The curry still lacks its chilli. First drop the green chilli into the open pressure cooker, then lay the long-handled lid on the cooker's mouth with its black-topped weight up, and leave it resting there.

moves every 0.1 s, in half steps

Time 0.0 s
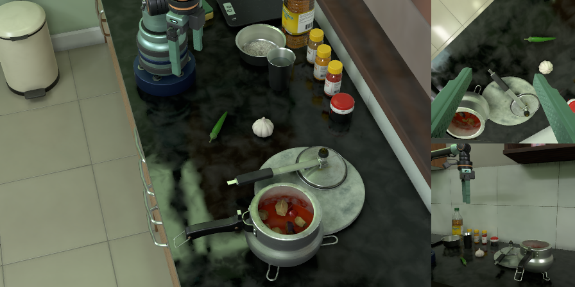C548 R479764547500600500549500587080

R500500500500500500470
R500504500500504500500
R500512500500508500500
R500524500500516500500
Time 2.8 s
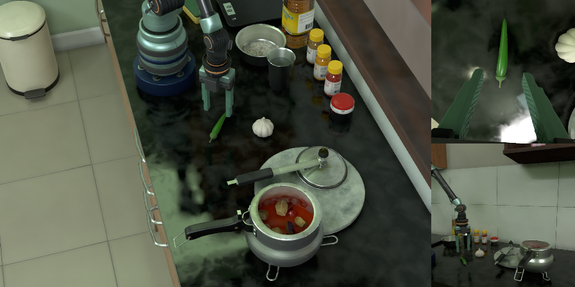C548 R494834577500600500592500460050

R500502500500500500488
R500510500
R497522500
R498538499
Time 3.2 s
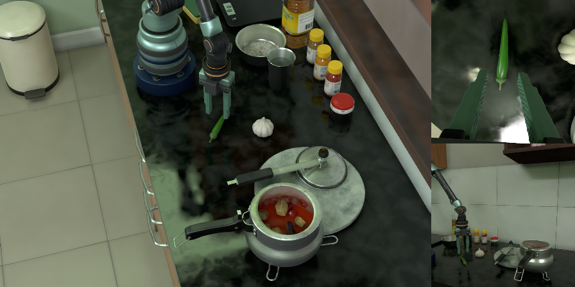C548 R494838577500600500592500460038

R497552500
R498550499
R500542500
R500532500
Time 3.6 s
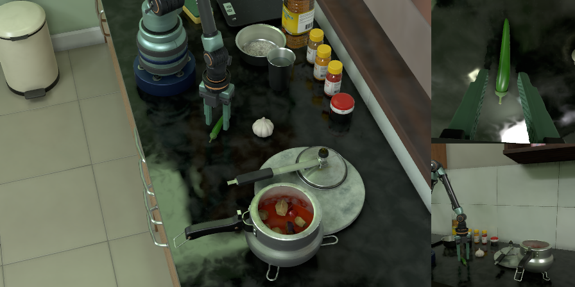C548 R494848577500600500592500460038

R500524500
R500514500
hold
hold
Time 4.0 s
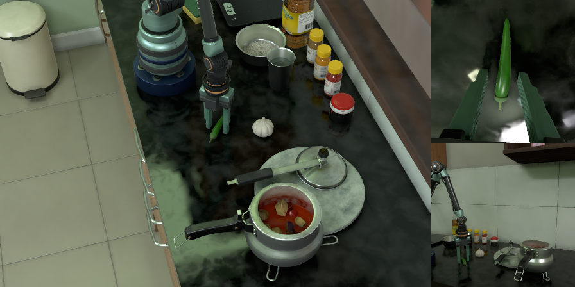C548 R494851577500600500592500460038

R500498500500500500484
hold
hold
hold
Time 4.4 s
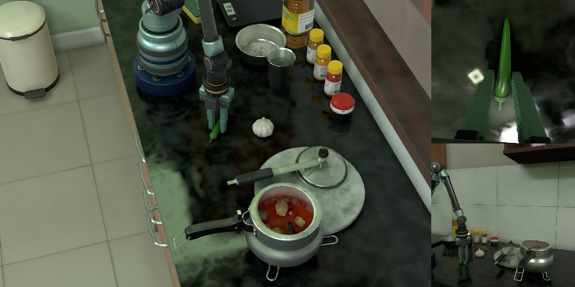C548 R494851577500600500592500460022

hold
hold
R500500500500500500497
hold
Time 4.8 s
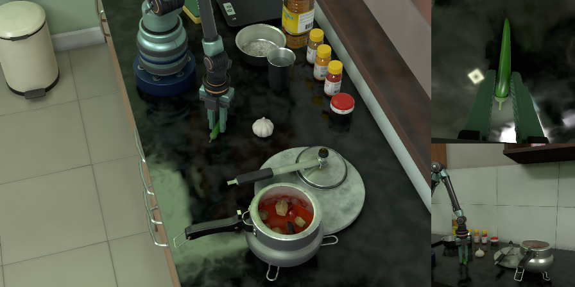C548 R494851577500600500592500460019

R500500500500500500497
hold
R500500500500500500497
hold
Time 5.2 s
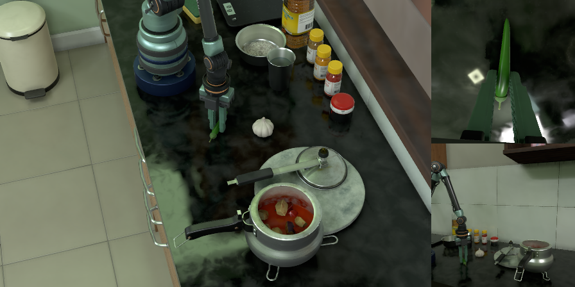C548 R494851577500600500592500460016

R500494500
R500480500498498499500
R502456494495494496500
R508432483494488495500
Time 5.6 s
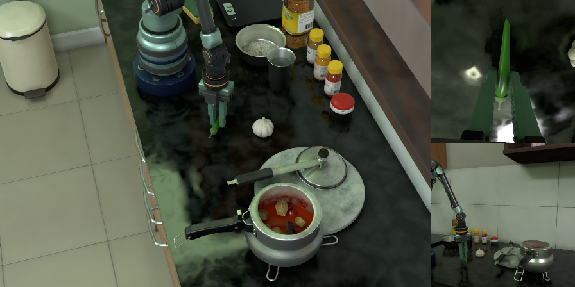C548 R494846576501600498592498462016

R515420464491482496500
R523422442488478493500
R530432427485474494500
R534438418482472494500
